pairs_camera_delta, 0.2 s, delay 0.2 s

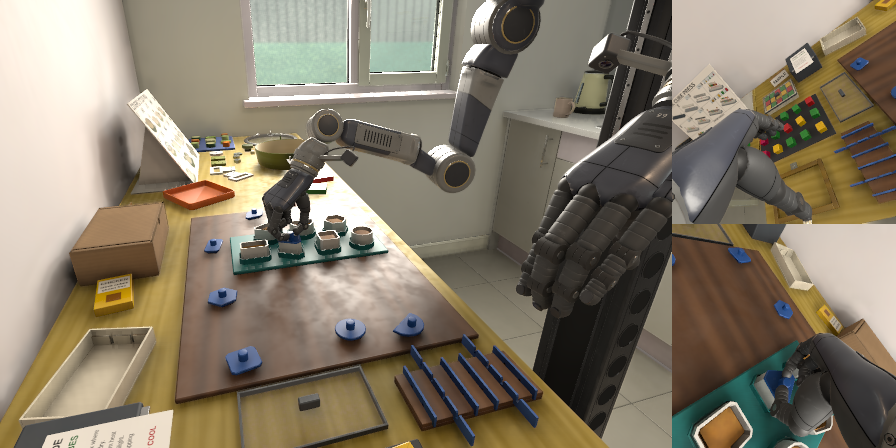R -94 30 828, 1 91 41, -72 29 -63, 4, tips 18 33 107, 18 59 108, 6 44 64, -10 43 57, -22 42 52. L 212 40 346, 1 91 41, 92 -17 36, 96, tips 15 12 123, 21 -106 124, 4 -106 125, -13 -107 122, -28 -104 102. Base. Camera 1278, -1 -91 -41

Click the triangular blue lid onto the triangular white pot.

R: position x=+0 y=-1 z=-1 grip=+11 thumb thumb_x=+0 thumb_y=-6 thumb_z=+0 index index_x=-1 index_y=+8 index_z=+0 middle middle_x=+0 middle_y=+0 middle_z=+5 ring ring_x=+0 ring_y=-1 ring_z=+3 little little_x=+0 little_y=-1 little_z=+2 | L: position x=+0 y=+0 z=+0 | base forward=+0 left=+0 turn_left=+0.0
